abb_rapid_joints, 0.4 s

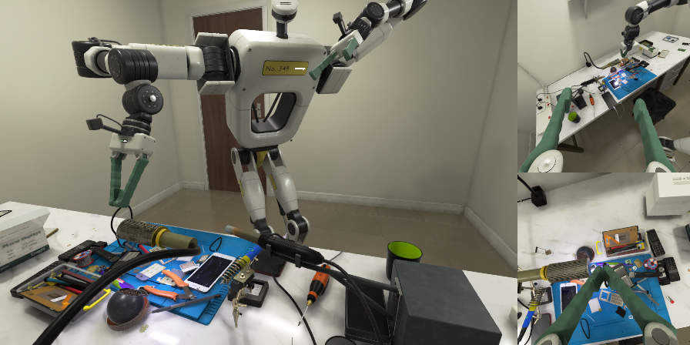R joints 132 86 -114 113 -74 -29 -16, 471 -661 210, 30 -36 -88, -76 -65 0, 0. L joints 167 39 -117 144 -17 -12 -73, 416 -8 518, 33 -80 -50, -92 -16 -36, 124. Torso joints 462. Camera 1110 -611 441, -86 42 -30, 45 89 -3
T_ROB_R: MoveAbsJ [132.3,86.2,-114.3,112.8,-73.8,-29.4,-16.1], vmax, fine, tool0;
T_ROB_R: g_MoveTo 0.0;
T_ROB_L: MoveAbsJ [166.7,39.5,-116.5,143.8,-16.8,-11.5,-72.7], vmax, fine, tool0;
T_ROB_L: g_MoveTo 124.0;
Set_torso [461.9];

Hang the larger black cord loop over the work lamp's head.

T_ROB_R: MoveAbsJ [131.3,84.7,-114.0,108.1,-71.1,-28.5,-19.9], vmax, fine, tool0;
T_ROB_R: g_MoveTo 0.1;
